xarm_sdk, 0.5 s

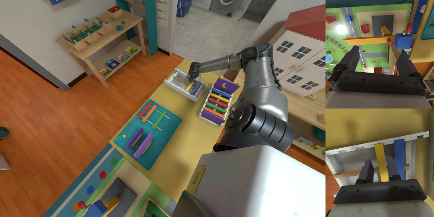R 310 -690 86, -2 -33 -94, -100 6 0, 35. L 349 383 329, 8 -5 -100, -28 -96 2, 94. Base. Head -57 64. Camera 193 -51 795, 24 -36 -90, -84 -55 0
right.set_servo_cartesian([310.2, -689.9, 85.6, 179.7, -19.2, -93.3])
right.set_gripper_position(316)
left.set_servo_cartesian([348.8, 383.2, 328.7, 178.7, -5.4, -16.2])
left.set_gripper_position(850)
base.move(0.0, 0.0, 0.0)
head.move(-56.9, 64.4)

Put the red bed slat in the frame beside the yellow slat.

right.set_servo_cartesian([354.2, -606.0, 111.8, 179.8, -19.2, -92.8])
left.set_servo_cartesian([348.9, 383.3, 328.8, 178.7, -5.4, -16.2])
base.move(0.1, 0.0, 0.0)
head.move(-56.8, 64.4)
